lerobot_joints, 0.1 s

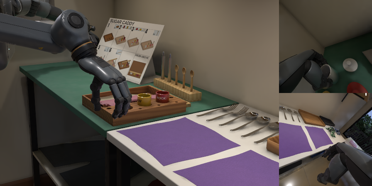R joints 102 136 -122 140 48 -61 76, 412 -489 956, 0 -1 -100, 76 -65 1, 55, tips 16 11 124, 27 82 125, 6 83 125, -16 83 121. L joints 36 89 -62 55 87 -36 37, 489 804 857, 0 0 -100, -63 -78 0, 42, tips 17 -16 123, 26 -74 124, 6 -75 124, -13 -41 57. Torso joints 599. Base. Camera 294 -1378 1264, 20 94 -29, 98 -21 2
{"right_j1.pos": 102.1, "right_j2.pos": 136.3, "right_j3.pos": -121.8, "right_j4.pos": 140.3, "right_j5.pos": 48.3, "right_j6.pos": -60.8, "right_j7.pos": 76.4, "right_grip.pos": 58, "right_thumb_x.pos": 16.4, "right_thumb_y.pos": 10.8, "right_thumb_z.pos": 123.6, "right_index_x.pos": 26.8, "right_index_y.pos": 82.5, "right_index_z.pos": 124.6, "right_middle_x.pos": 5.6, "right_middle_y.pos": 82.6, "right_middle_z.pos": 124.7, "right_ring_x.pos": -15.8, "right_ring_y.pos": 82.6, "right_ring_z.pos": 121.4, "left_j1.pos": 35.9, "left_j2.pos": 89.0, "left_j3.pos": -62.0, "left_j4.pos": 54.9, "left_j5.pos": 86.5, "left_j6.pos": -36.1, "left_j7.pos": 36.7, "left_grip.pos": 44, "left_thumb_x.pos": 16.7, "left_thumb_y.pos": -16.4, "left_thumb_z.pos": 123.5, "left_index_x.pos": 26.0, "left_index_y.pos": -74.2, "left_index_z.pos": 124.2, "left_middle_x.pos": 5.6, "left_middle_y.pos": -75.2, "left_middle_z.pos": 124.3, "left_ring_x.pos": -13.4, "left_ring_y.pos": -41.4, "left_ring_z.pos": 57.4, "t1.pos": 599.4, "forward.pos": 0.0, "left.pos": 0.0, "turn_left.pos": 0.0}

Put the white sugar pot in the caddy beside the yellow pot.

{"right_j1.pos": 102.0, "right_j2.pos": 136.4, "right_j3.pos": -121.8, "right_j4.pos": 140.3, "right_j5.pos": 48.3, "right_j6.pos": -60.7, "right_j7.pos": 76.3, "right_grip.pos": 58, "right_thumb_x.pos": 16.3, "right_thumb_y.pos": 10.9, "right_thumb_z.pos": 123.6, "right_index_x.pos": 26.4, "right_index_y.pos": 82.7, "right_index_z.pos": 124.5, "right_middle_x.pos": 5.6, "right_middle_y.pos": 82.8, "right_middle_z.pos": 124.8, "right_ring_x.pos": -15.3, "right_ring_y.pos": 82.8, "right_ring_z.pos": 121.4, "left_j1.pos": 36.2, "left_j2.pos": 91.2, "left_j3.pos": -61.3, "left_j4.pos": 57.0, "left_j5.pos": 86.7, "left_j6.pos": -37.5, "left_j7.pos": 36.9, "left_grip.pos": 28, "left_thumb_x.pos": 18.7, "left_thumb_y.pos": -38.3, "left_thumb_z.pos": 119.4, "left_index_x.pos": 25.1, "left_index_y.pos": -63.9, "left_index_z.pos": 122.4, "left_middle_x.pos": 5.6, "left_middle_y.pos": -63.8, "left_middle_z.pos": 121.4, "left_ring_x.pos": -13.3, "left_ring_y.pos": -41.9, "left_ring_z.pos": 56.8, "t1.pos": 599.5, "forward.pos": 0.0, "left.pos": 0.0, "turn_left.pos": 0.0}
